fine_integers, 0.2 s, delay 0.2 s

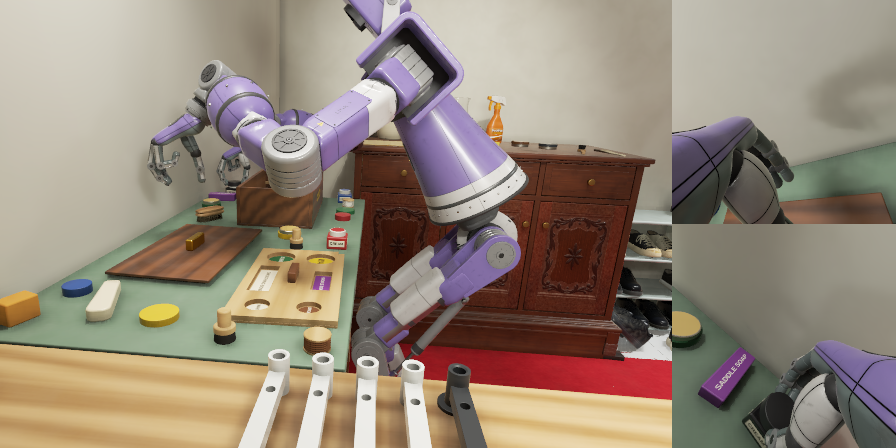R 570 -256 806, 1 -1 -100, 99 14 1, 36, tips 15 21 124, 24 72 125, 7 72 125, -10 43 55. L 543 231 900, -1 -3 -100, -93 -36 2, 53, tips 15 5 124, 21 -62 126, 4 -63 125, -10 -41 66. Base. Camera 123 1139 1072, 8 -96 -27, -100 -9 4
56997,-25588,80634,20427,23627,-25,3572,1460,2149,12417,2390,7220,12483,672,7222,12467,-1001,4307,5537,54314,23098,89959,25652,-17606,100,5272,1519,543,12389,2075,-6177,12568,428,-6281,12485,-970,-4055,6606,0,0,0

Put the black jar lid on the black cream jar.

56960,-25496,80117,28040,13759,-48,2082,1729,3861,12090,2275,6488,12410,656,6356,12232,-998,4262,5575,54373,23079,89934,25651,-17608,94,5279,1501,551,12386,2077,-6171,12569,426,-6295,12490,-969,-4057,6598,-25,-1,-1
